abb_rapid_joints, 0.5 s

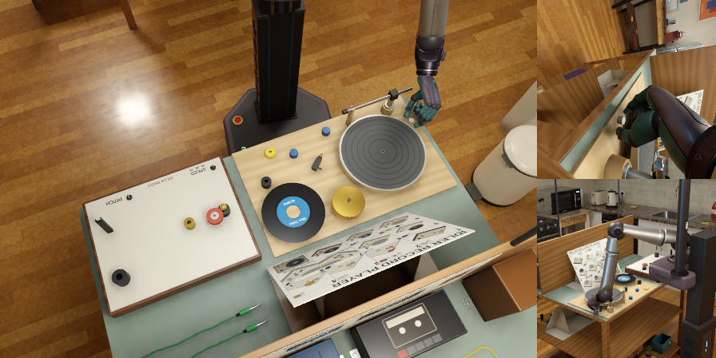R joints -53 79 8 89 77 -53 -68, 426 310 25, 25 -53 -81, 91 42 0, 16, tips 15 25 124, 15 69 126, 6 43 75, -10 40 66, -21 39 59. Torso joints 908. Base. Camera 1055 -263 1161, -42 8 -91, 20 98 0
MoveAbsJ [-52.6,78.8,7.5,89.1,77.3,-53.0,-67.8], vmax, fine, tool0;
g_MoveTo 16.2;
Set_thumb [15.0,24.8,124.1];
Set_index [15.1,68.6,125.7];
Set_middle [6.3,43.4,74.8];
Set_ring [-9.7,40.2,65.9];
Set_little [-21.0,38.7,59.3];
Set_torso [908.5];
Set_base [0.0,0.0,0.0];

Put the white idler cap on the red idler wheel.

g_MoveTo 5.6;
Set_thumb [15.1,30.6,124.1];
Set_index [16.2,57.4,124.8];
Set_middle [6.2,43.4,74.2];
Set_ring [-9.8,40.5,66.0];
Set_little [-20.7,38.6,59.3];
Set_base [0.0,-0.2,0.0];
